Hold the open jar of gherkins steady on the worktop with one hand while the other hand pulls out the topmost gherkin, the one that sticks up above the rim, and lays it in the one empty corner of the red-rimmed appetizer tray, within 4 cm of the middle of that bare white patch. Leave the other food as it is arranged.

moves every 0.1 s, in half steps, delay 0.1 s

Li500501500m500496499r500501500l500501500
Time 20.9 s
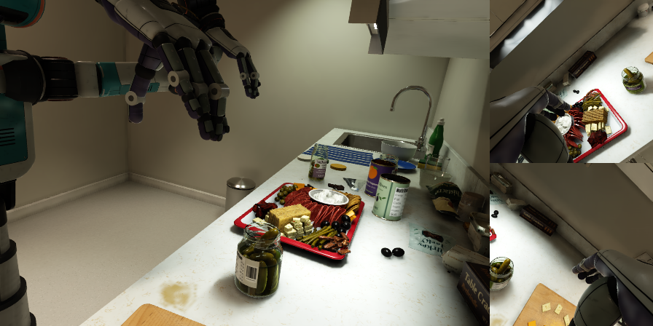C516 R480515330500600500591500458093t515490622i521603619m504605623r487605619l472601598e395505303 L490511423500600500409500542093t515510622i521397619m504395623r487394619l472398598e448507500

Li500515504m500488497r499501500l500511505
Li500520504r499502500l497511505
Li502511503r500503500l494512505
Li502520501r500504500l497518504
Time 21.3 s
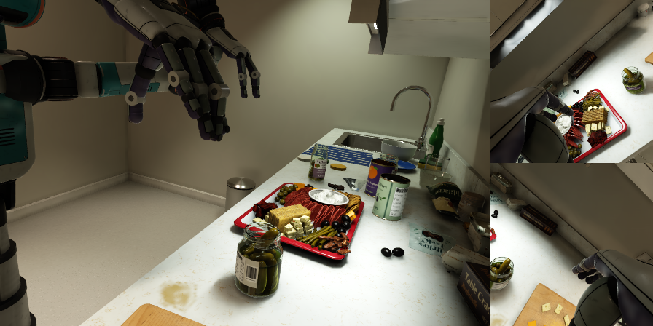C516 R480515330500600500591500458093t515490622i521603619m504605623r487605619l472601598e395505303 L490511423500600500409500542093t515510622i521412623m504384620r487396619l470408603e448507500

Li502520500r500505500l498518503
Li501520499r500506500l502517502
Li499520497r500507500l504516500
Li498519495r501508500l506516498
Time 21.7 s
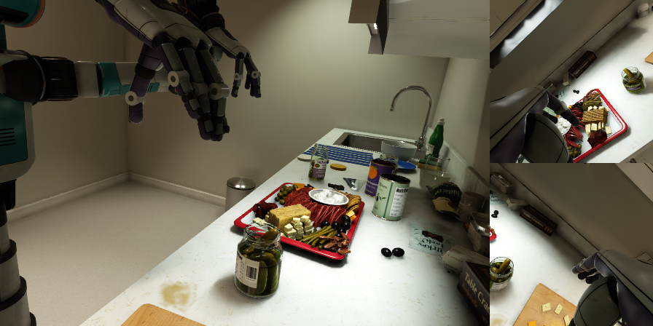C516 R480515330500600500591500458093t515490622i521603619m504605623r487605619l472601598e395505303 L490511423500600500409500542087t515510622i524433623m504383620r487403620l468429607e448507500

Li498517495r501507500l506515497
Li498510496l506515495
Li499506496r500502500l506514494
Li499504497l506514493
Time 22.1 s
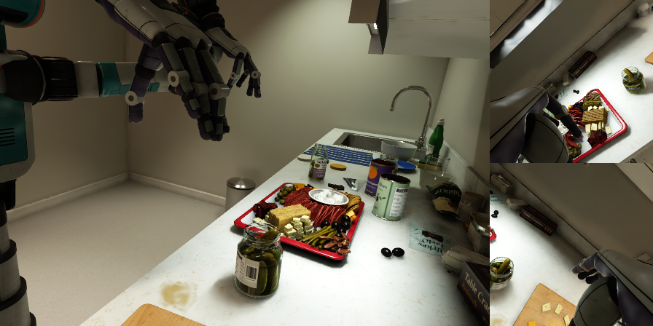C516 R480515330500600500591500458093t515490622i521603619m504605623r487605619l472601598e395505303 L490511423500600500409500542077t515510622i521452617m504383620r488411620l475448603e448507500

Li500504497l505513492
R500504500503500497500t500503500i500497501m500497500r500497500l500498501 L501502494500504500500i499505496l504512491
R503512500509502495500t500514502i500494502m500496501 L503508487499510498500l503510491
R506522498517502492500t500501500i500499500m500499500r500499500l500499500 L505514478499516498500i500504496l503507492
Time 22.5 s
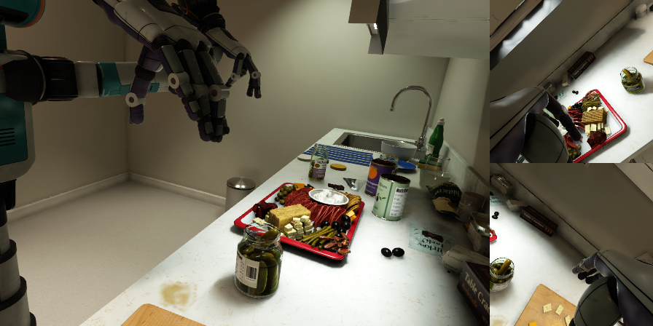C516 R480516331501600502590500457093t515492622i521602620m504604623r487604620l472600599e394506302 L490512422500600500410500545074t515510622i520458613m504383620r488411620l481465593e448508500

R507530497521502488500t500506501i500497501m500498500r500499500l500499500 L509518472500520497500i500503496l502504494
R509536498524504485500t500495499i500501500m500500499l500499501 L511522466500524497500i500503496l501502495
R510540500529504485500l500500501 L511526463497528497500i500503496l501502495
R512542498529504485500 L511528460497530497500i499503495l500501495
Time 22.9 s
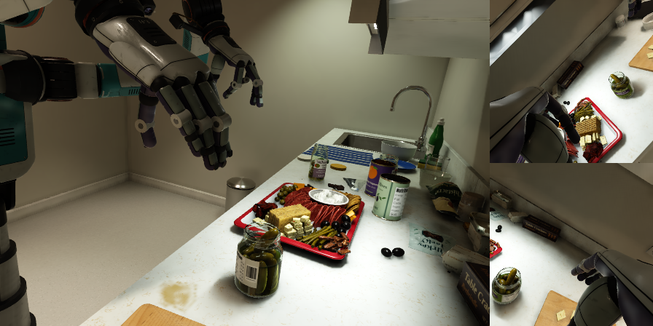C516 R483523331511598518589499455090t515496623i521600620m504602623r488602620l472599600e391514299 L492516415502600499419502559072t515510622i520462608m504383620r488411620l484470585e450510498

R510544497530504483500 L513528459499530496500i499503495l500501495
R510544497530504483500 L513528456497530497500i499503495l500501495
R512546498530504483500 L512530457497530497500i500503495l500501495
R511544501529504482500 L513530459499530496500i500502495l500501495
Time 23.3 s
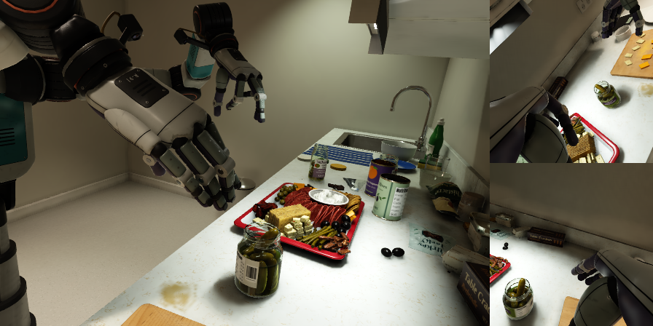C516 R486533331524589540588498452093t515494622i521600620m504602622r488602620l472599600e385527295 L495523405503600497435504576071t515510622i519466602m504383620r488411620l484472578e452514494

R510544500529504482500 L513528459497530497500i500502495l500500495
R510546500530504483500e468552495 L513528459497530497500i500502495l500500495
R512546498530504483500 L513528459499530496500i500502494l500500495
R510546500530504483500 L513528459499532496500i500501494l500500495
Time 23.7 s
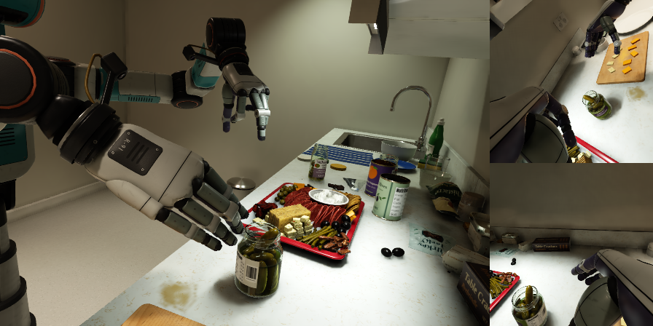C516 R489543331537573557586497449093t515494622i521600620m504602622r488602620l472599600e378540294 L499530396505600495455506589069t515510622i519469596m504383620r488411620l484472572e455518488

R510546500530504483500 L513530459497532497500i500501495l500499495
R513548500530504483500 L513528459497530497500i500501494l500499495
R514546501530504483500 L513528459497530497500i500501494l499499496
R514548504530504483500 L513530456499530496500i500500494e513508456
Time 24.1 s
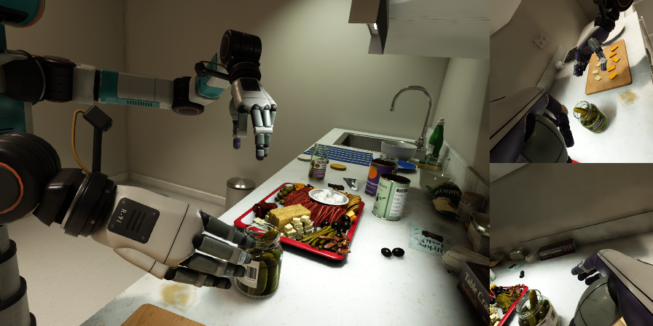C516 R492552332547553571584498446093t515493622i521600620m504602622r488602620l472599600e372553296 L501536386506600493479508597068t515510622i519470588m504383620r488411620l484471566e458522479

R515552506527504483500 L513534453499528496500i500500494
R517556512524504485500 L515536455497524497500i500499494
R522558521521504488500 L515538455499520498500i500499494
R521552526514502491500 L513534462500514497500i500499494
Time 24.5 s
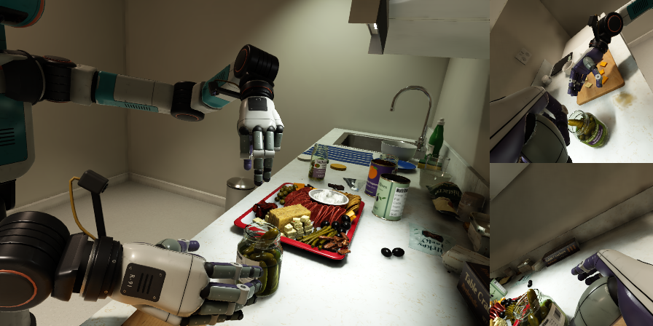C516 R496564334554532578582499443093t515493622i521600620m504602622r488602620l472599600e370564302 L505544375506599490499510600069t515510622i519470580m504383620r488411620l483471564e461525469

R517540525507502497500 L509528470500506497500i500499494
R511522517 L506516482499502498500
R503508507502500499500 L501506494
hold
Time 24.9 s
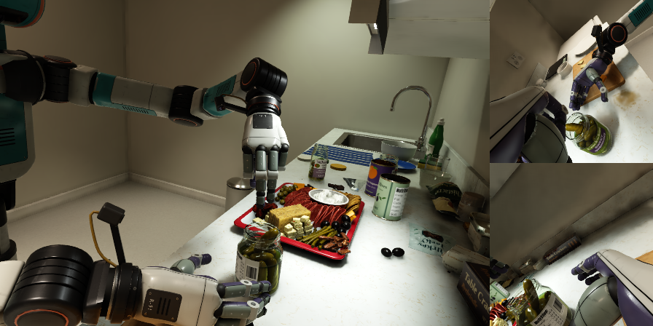C516 R500571339556526579582500442093t515493622i521600620m504602622r488602620l472599600e372569308 L507550370507599490505510599069t515510622i519469574m504383620r488411620l483471564e462527461

hold
hold
hold
R510504515 L500506500
R520508530498500501500 L502512499500502500500
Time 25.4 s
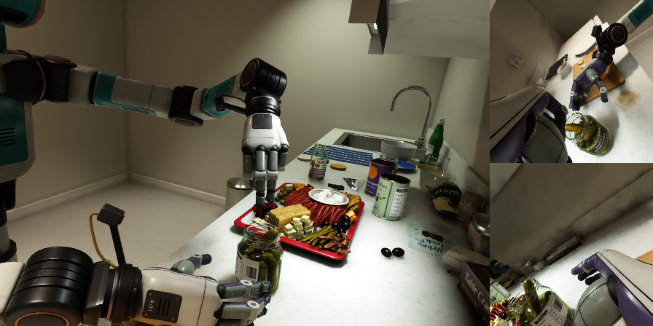C516 R500571338556525579582500442093t515493622i521600620m504602622r488602620l472599600e372569308 L507550370507599490505510599069t515510622i519469574m504383620r488411620l483471564e462527461

R527510543 L502516499
R531508544 L500516497500502500500
R528506544 L499516498
R524502540 L500514500500502500500
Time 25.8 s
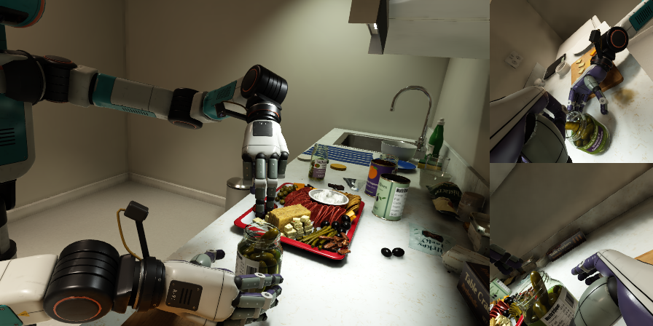C516 R506573347555526579582500443093t515493622i521600620m504602622r488602620l472599600e378571314 L507553369507599490506510599069t515510622i519469574m504383620r488411620l483471564e461529460

R521500532 L500512500
R516500523e518496516 L499510498
R509500514
hold
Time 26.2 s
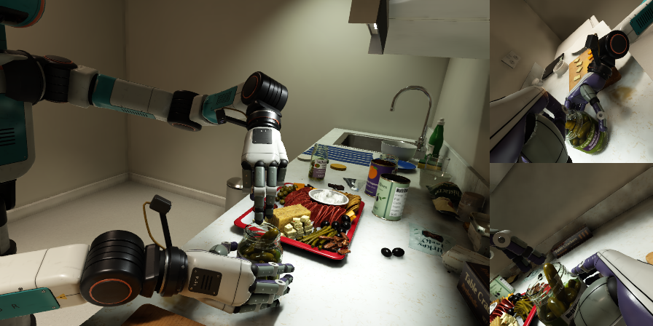C516 R511574354555526579582500443093t515493622i521600620m504602622r488602620l472599600e383571320 L507556369507599490507510599069t515510622i519469574m504383620r488411620l483471564e461530460

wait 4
L498498501
hold
L498498501
hold
hold
Rt500502500i500497501m500495501r500497500l500498501
Rt500506500i500494502m500492501r500494500l500495502
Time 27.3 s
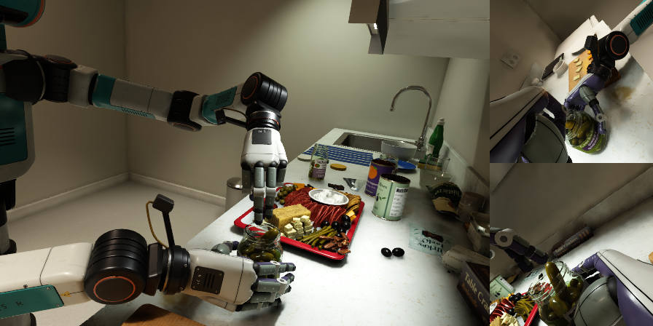C516 R511574354556526579582500442093t515493622i521600620m504602622r488602620l472599600e384571320 L507556369507599490507510599069t515510622i519469574m504383620r488411620l483471564e461530460

Rt500509500i500491502m500489500r500491500l501493503
Rt500511500i500490502m500490500r500490500l501494503
Rt500509500i500496501m500497500r500496500
Rt500498500i500497501m500496500r500496500l500496502
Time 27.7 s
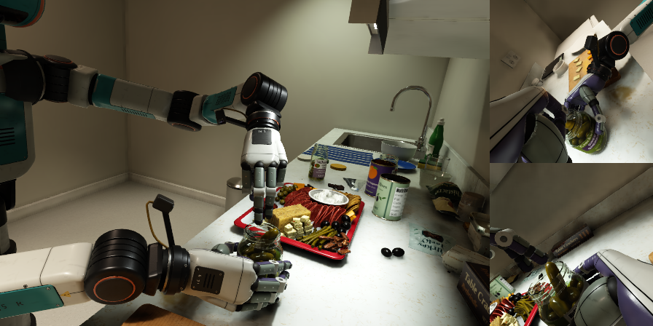C516 R511574354556526579582500442075t515501622i521591622m504591623r488593620l472593603e384571320 L507556369507599490507510599069t515510622i519469574m504383620r488411620l483471564e461530460

Rt500502500i500494501m500500499r500495500l500494502
Rt500508500i500491501m500498500r500492500l500494502
Ri500491501
Rt500510500i500491500m500498500r500500499l500497501
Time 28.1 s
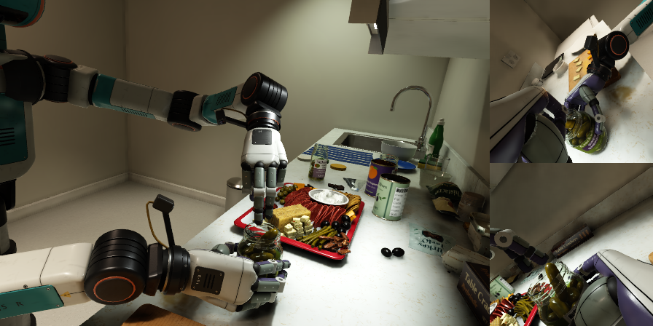C516 R511574354556526579582500442073t515501622i521589623m504589623r488587620l472587605e384571320 L507556369507599490507510599069t515510622i519469574m504383620r488411620l483471564e461530460

Rt500510500m500498500l500498501
Rt500511500m500497500r500499500l500498501
Rt500511500i499490501m500496500l500497501
hold
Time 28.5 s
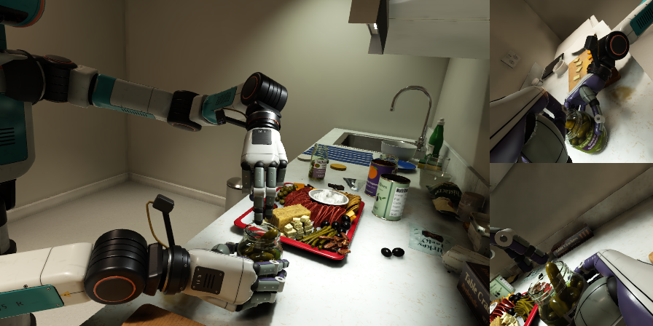C516 R511574354555526579582500442070t515503622i521588622m504588623r488588619l472583606e384571320 L507556369507599490507510599069t515510622i519469574m504383620r488411620l483471564e461530460

Rt500509500i500491501r500499500
Rt500511499i500490500
R498496501t500512499r500499500
Rt500511499
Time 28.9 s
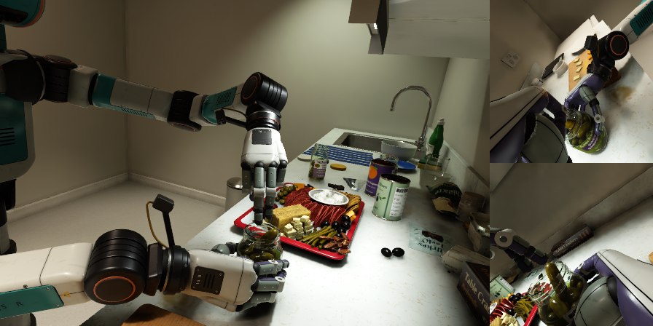C516 R511574354556526579582500442070t515502623i521588623m504587623r488587619l472581606e384571320 L507556369507599490507510599069t515510622i519469574m504383620r488411620l483471564e461530460

Rt500509500
Rt500508500i500492501
Rt500506500m500497500r500499500 L498500501
L498508501
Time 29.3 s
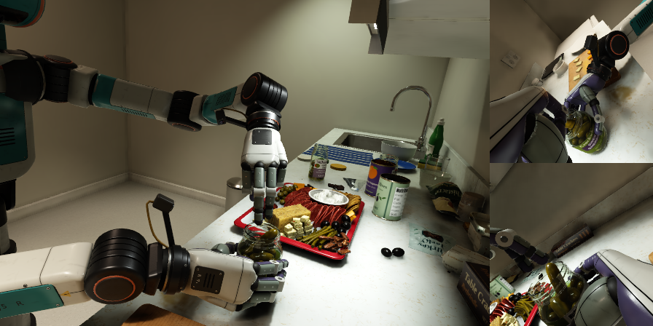C516 R511574354555526579582500442070t515503623i521587622m504587623r487587619l472581606e384571320 L507556369507599490507510599069t515510622i519469574m504383620r488411620l483471564e461530460

Rt500505499i500493500 L498518501
Rm500498500 L498522501500498500500
L500522500
R499498498 L500520500
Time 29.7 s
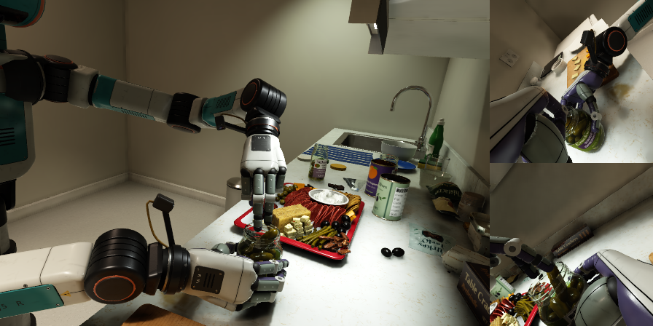C516 R511574354555526579582500442070t515502623i521587622m504587623r487587619l472581606e384571320 L507560369507599490506510599069t515510622i519469574m504383620r488411620l483471564e461532461

L497516500
hold
Rt500504500
L500498500
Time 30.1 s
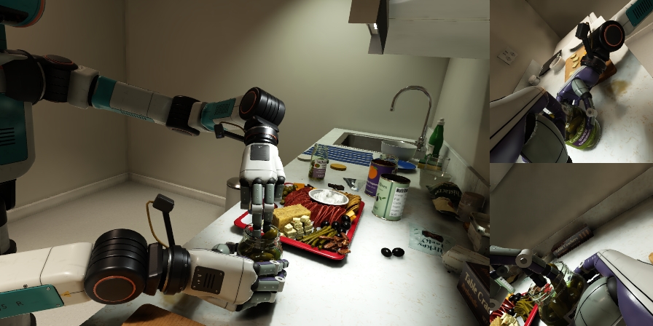C516 R511574354555526579582500442070t515502622i521587622m504587623r487587619l472581606e384571320 L507563369507599490506510599069t515510622i519469574m504383620r488411620l483471564e460534461

hold
L498500501
L497506500
L495512497500498500500
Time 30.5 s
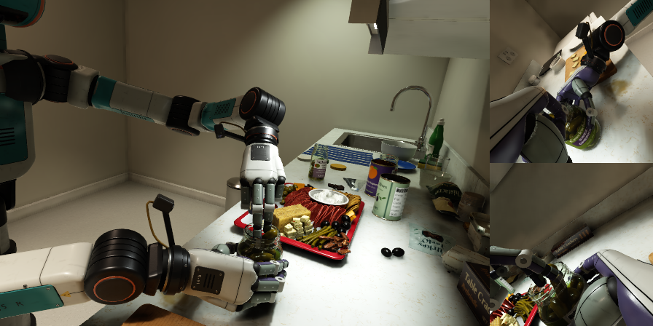C516 R511574354556526579582500442070t515502623i521587622m504587623r487587619l472581607e384571320 L507563369507599490506510599069t515510622i519469574m504383620r488411620l483471564e460534461

L491514495500490500500
L487512497500482500500
L487508497500480500500e498498520
L491508495500480500500
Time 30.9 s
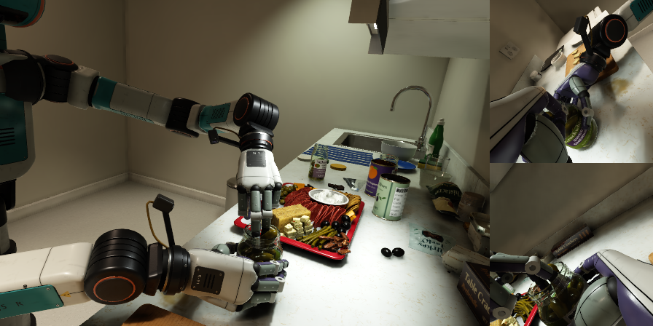C516 R511574354556526579582500442070t515502623i521587622m504587623r487587619l472581607e384571320 L505566368507599490498510600069t515510622i519469574m504383620r488411620l483471564e460536463

L492506493500480500500
L494506492500480500500
L497504493502482499500
L498504494500484500500
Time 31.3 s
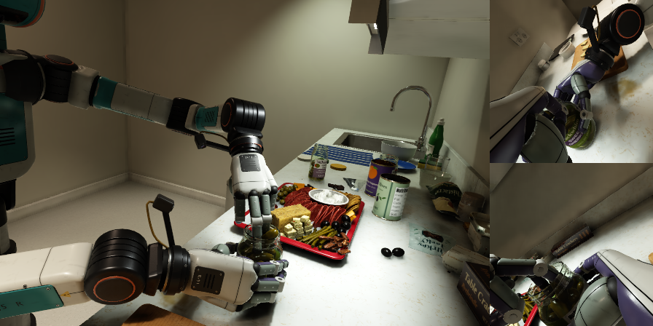C516 R511574354556526579582500442070t515502623i521587622m504587623r487587619l472581607e384571320 L504568367509599492483510598069t515510622i519469573m504383620r488411620l483471564e460535465

hold
L498500501499498498500r500499500
Lr499498499
Lm499501500r500499500
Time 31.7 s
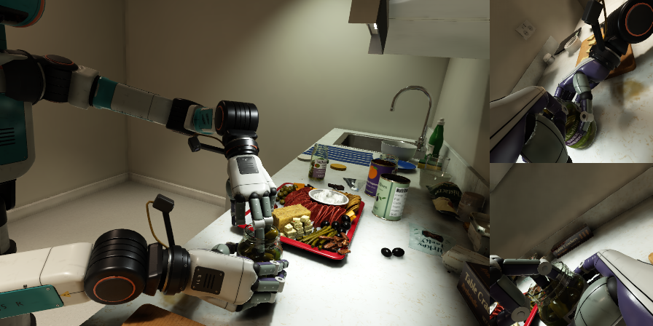C516 R511574354556526579582500442070t515502623i521587622m504587623r487587619l472581607e384571320 L504569366510599492476510597069t515510622i519469574m504383620r488411620l483471564e459536466

Lm499505502
hold
hold
Lr500498500
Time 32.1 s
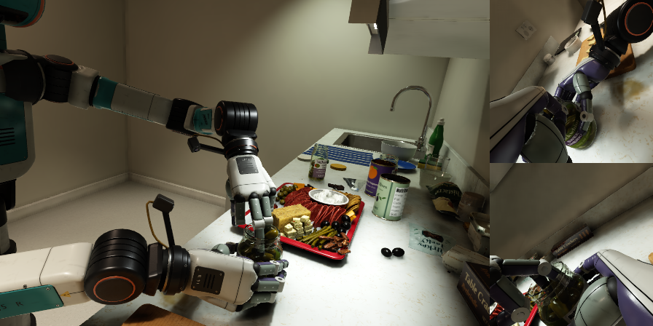C516 R511574354555526579582500442070t515502623i521587622m504587623r487587619l472581607e384571320 L504569366510599492476510597069t515510622i519469574m504384620r488411620l483471564e459536466

hold
hold
Lr500498499
hold
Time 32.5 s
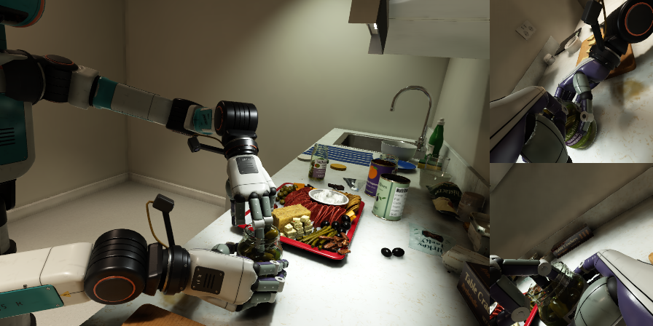C516 R511574354555526579582500442070t515502623i521587622m504587623r487587619l472581607e384571320 L504569366510599492476510597069t515510622i519469574m504384620r487411620l483471564e459536466

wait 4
Lr501499500
L498500501r501500500
Lr501501501
Lr500501501
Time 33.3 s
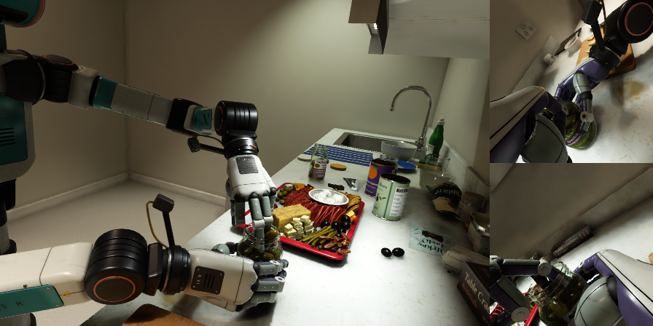C516 R511574354555526579582500442070t515502623i521587622m504587623r487587619l472581607e384571320 L504569366510599492476510597069t515510622i519469574m504384620r488411619l483471564e459536466

Lr499501501
L500500500m500505502r500497500
Lr500496500
Lr501495500
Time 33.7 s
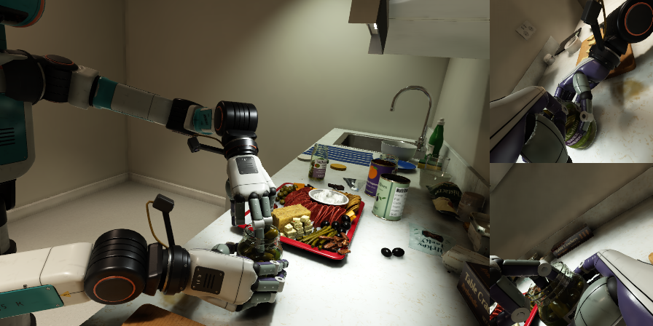C516 R511574354556526579582500442070t515502623i521587622m504587623r487587619l472581607e384571320 L504569366510599492476510597068t515510622i519469574m504385621r488413620l483471564e459536466

hold
Lr502496499
Lm499504501r502497499
L498500501r501498499
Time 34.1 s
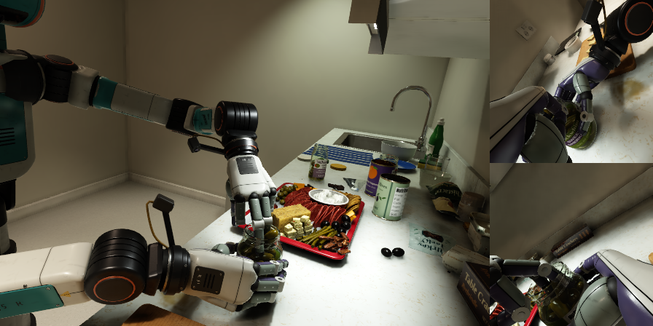C516 R511574354556526579582500442070t515502623i521587622m504587623r487587619l472581607e384571320 L504569366510599492476510597068t515510622i519469574m505385621r489411620l483471564e459536466

Lr500497499
Lr499496500
Lr498495500
hold
